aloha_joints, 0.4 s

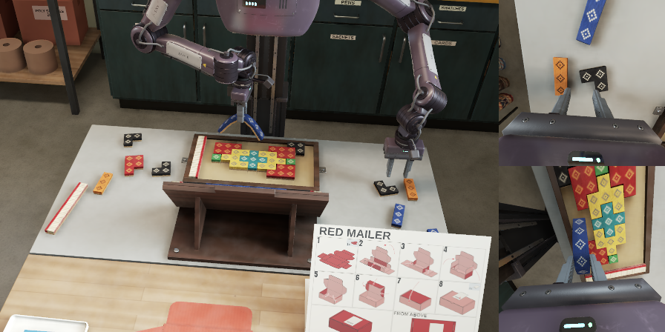R joints -15 30 -58 123 -82 -87 63, 83 -64 124, 0 0 -100, 99 -15 0, 29. L joints -38 46 13 97 -60 -37 68, 230 435 48, 0 0 -100, 1 -100 0, 42. Torso joints 930. Base. Camera 1594 49 1204, -76 -4 -65, -8 100 2
[-0.668, 0.807, 0.221, 1.699, -1.040, -0.642, 1.181, 0.38, -0.259, 0.531, -1.009, 2.152, -1.430, -1.525, 1.107, 0.26, 0.930, 0.000, 0.000, 0.000]

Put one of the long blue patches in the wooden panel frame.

[-0.589, 0.848, 0.212, 1.535, -1.035, -0.566, 1.090, 0.38, -0.261, 0.421, -1.064, 2.078, -1.269, -1.601, 0.828, 0.22, 0.930, 0.000, 0.000, 0.000]
